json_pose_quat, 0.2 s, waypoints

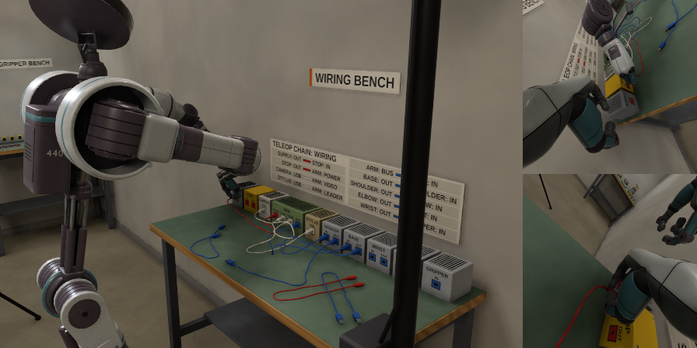R 733 410 72, 30 -1 -95, 6 100 1, 0, tips 24 44 133, 27 71 135, 9 56 79. L 760 582 205, 37 10 -92, -28 96 -1, 15, tips 24 -34 133, 26 -83 135, 9 -54 93. Base. Camera -370 -1276 739, 58 77 -27, 80 -60 -2
{"right": {"position": [0.733, 0.410, 0.072], "rotation": [0.153, 0.031, 0.988, 0.000], "gripper": 0.000, "thumb": [0.024, 0.044, 0.133], "index": [0.027, 0.071, 0.135], "middle": [0.009, 0.056, 0.079]}, "left": {"position": [0.760, 0.582, 0.205], "rotation": [0.196, -0.137, 0.971, 0.025], "gripper": 0.015, "thumb": [0.024, -0.034, 0.133], "index": [0.026, -0.083, 0.135], "middle": [0.009, -0.054, 0.093]}, "base": [0.000, 0.000, 0.000]}

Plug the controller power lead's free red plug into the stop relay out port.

{"right": {"position": [0.745, 0.376, 0.062], "rotation": [0.154, 0.031, 0.988, 0.000], "thumb": [0.026, 0.053, 0.129], "index": [0.029, 0.062, 0.130]}, "left": {"position": [0.761, 0.582, 0.205], "gripper": 0.014, "thumb": [0.025, -0.033, 0.133], "index": [0.025, -0.084, 0.135]}}
